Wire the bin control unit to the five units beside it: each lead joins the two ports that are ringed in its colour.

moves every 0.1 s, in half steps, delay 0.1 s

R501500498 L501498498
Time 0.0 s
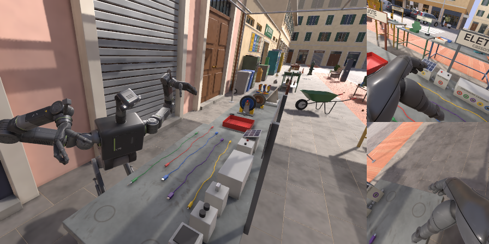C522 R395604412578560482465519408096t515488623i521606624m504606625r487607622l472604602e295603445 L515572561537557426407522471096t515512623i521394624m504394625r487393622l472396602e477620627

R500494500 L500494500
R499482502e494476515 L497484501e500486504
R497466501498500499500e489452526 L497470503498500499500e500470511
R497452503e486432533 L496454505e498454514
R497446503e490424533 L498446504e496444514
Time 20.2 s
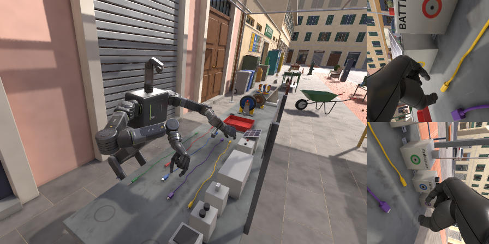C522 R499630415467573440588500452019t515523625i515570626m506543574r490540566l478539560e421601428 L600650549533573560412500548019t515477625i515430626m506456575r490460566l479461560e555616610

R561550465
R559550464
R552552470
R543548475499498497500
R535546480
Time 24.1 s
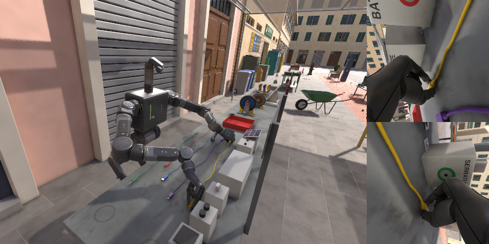C522 R518660400468573439588499452000t515536624i517559626m506543571r490540563l479539557e434613432 L601661552533573560412500548001t515465624i516442626m506456572r490460564l479461557e553621614

Rm500500497l500500498 Lm500500497r500500497
Rm500500497r500500497l500500498 Lm500500497r500500497l501499498
Lt504482493i501522491m500500497r500500497l500500498
Rt503517494i501479491m500500497r500500497l500501498
L500498500500500500500t506482494m500500497r500499498l500500498
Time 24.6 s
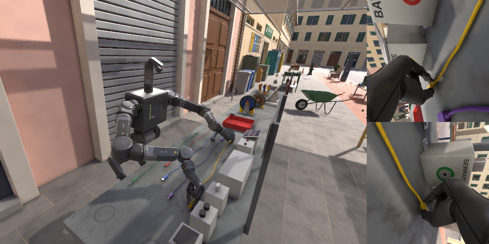C522 R518660400468573439588499452000t515536624i518558626m506543567r491540559l479540554e434613432 L601660553533573560412501548000t513464624i519442627m506456567r490460559l479460554e553620614

Rm500500497r499501498l500501498
Lt506482493m500500497r500499498l500499499
hold
Ri504481492m500501499r500501499l500501499 Lt507481493m500499498r499499499l500499499
Lt504487496i500515494m500499500r500499500
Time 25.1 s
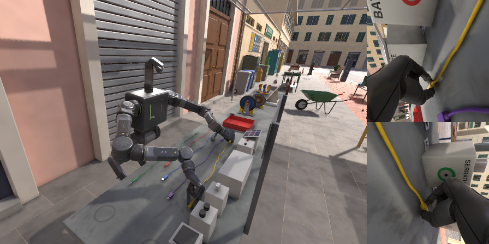C522 R518661400468573439588499452001t515535624i516558626m506544564r490541557l478541552e434613432 L601660553533573560412501548000t514464624i519442627m506456563r491459557l479460552e553620614

Lt501497499i500503499m500500501r500500501l500501500
Rt503518493i501480492m500501499r500502499 Lt498500500i500499500l500501501
Lt499501500i501499500r500501500
Lt499502500i500499500
Lt500502500i501498500
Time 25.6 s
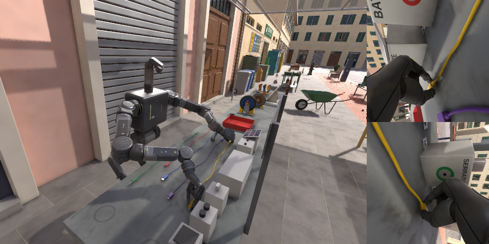C522 R518660400468573439588499452002t515535624i519558626m506545563r490543556l478542551e434613432 L601660553533573560412501548004t514466624i518440627m506456564r490460557l478460552e553620614

Lt500507500i499493499m500501503r500500502l501500502
Lt501507500i498492499m500501506l501501502
Lt501505500i497495499m500500506r500499505l501501504
Lm500500506r500501504
L498494499t501502500i499498500m500500504l500501503
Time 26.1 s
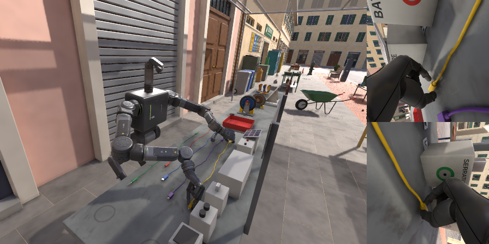C522 R518660400468573439588499452002t515535624i518558626m506545563r490543556l478542551e434613432 L601660553533573560412501548014t515474624i516432626m506457570r491460561l479461556e553620614

Rt504519493 L495478496501500503500t500504500i499497500r499500502l500500502
L492462492t500503500m500500502r500500502
L490452487r500500502l500500501
L491454485r500500502l500500501
L494470489
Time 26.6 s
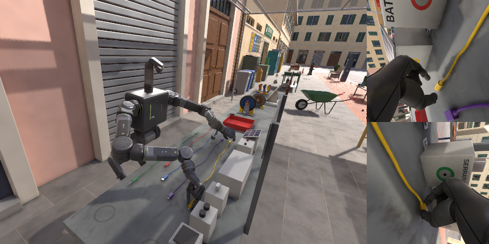C522 R518660400468573439588499452002t516535624i518558626m506545563r490543556l478542551e434613432 L600653551533573560412500548019t515477624i515429626m507457574r490460565l479462558e555618611

Ll500499501
L499498502
hold
L499498502t500499500i500502500
L501512507500504500500
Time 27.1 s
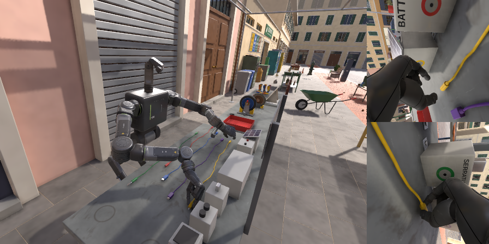C522 R518660400468573439588499452002t516535624i518558626m506545563r490543556l478542551e434613432 L600650550533573560412500548019t515477624i515429626m507457574r490460566l478461559e555617611

Rt505519493i501481492 L504530517500510500500t501493499i501508498m500500499r500500499l501500499
L505542519500510500500t500497500i500503500m500499500r500499500l501500500
L503538514500510500500t500496499i500505499
L501528509t499502501i499498501r500500501
L499522506t500498500i500503500
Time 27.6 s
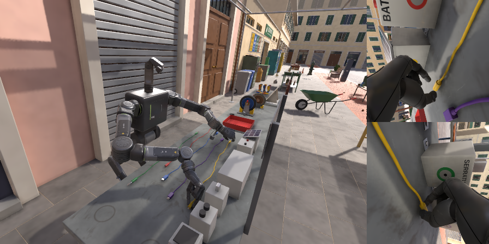C522 R518660400468573439588499452002t517535624i517558626m506545562r490543556l478542551e434613432 L601658553537573558416499554011t515472624i515435625m507456574r490459566l479461559e553620617

L501512503t500501500i500498500
Li500499500
Lt500501500
Li499500500
Lt500496500i500504500
Li500505500
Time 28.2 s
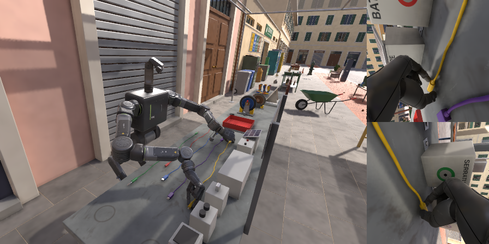C522 R518660400468573439588499452002t517535624i517558626m506545562r490543556l478542551e434613432 L601661553537573557416499554013t515473624i515434625m507456574r490460566l479461559e553621617

Li501505500
Lt500497500i501505500
Li501505500
Lt500497500i500505500
L497500501t500497501i500501500
